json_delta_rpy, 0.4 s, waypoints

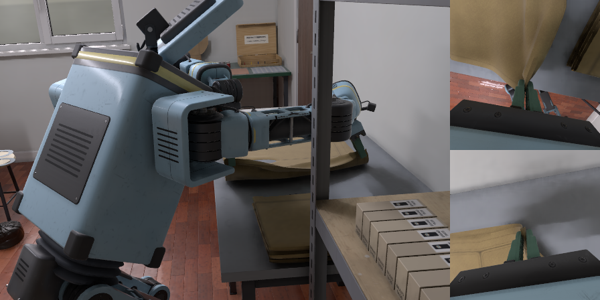R 717 -275 59, 30 -29 -91, -61 -79 5, 8. L 331 -69 98, -5 -7 -100, -61 -79 9, 5. Base. Camera -513 -950 570, 64 69 -34, 72 -69 -5

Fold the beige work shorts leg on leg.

{"right": {"position": {"x": 3.0, "y": 14.8, "z": 19.6}, "rotation": {"roll": -2.8, "pitch": -0.2, "yaw": 0.9}, "grip": 0.07}, "left": {"position": {"x": 16.0, "y": 25.1, "z": 39.0}, "rotation": {"roll": -2.2, "pitch": 1.8, "yaw": 1.8}, "grip": 0.06}, "base": {"forward": 0.1, "left": 0.2, "turn_left": 0.0}}
